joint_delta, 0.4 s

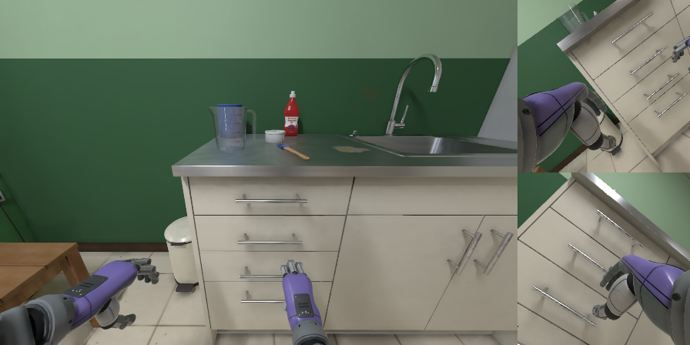R joints 39 8 -25 117 -46 -34 47, 598 -75 609, 76 1 -64, 64 3 76, 39, tips 15 20 125, 21 73 125, 4 74 125, -13 74 122. L joints 31 71 3 144 29 -55 50, 505 241 688, 37 -7 -93, -91 17 -38, 52, tips 15 -14 124, 21 -80 125, 4 -80 125, -13 -81 122. Torso joints 139. Base. Head 0 20. Camera 263 0 1049, 94 0 -34, 0 -100 0

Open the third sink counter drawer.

R521457479372260559719499t500500500i500501500m500500500r500500500 L499500501500500500500501t500500500i500500500m500500500r500500500 B500500500
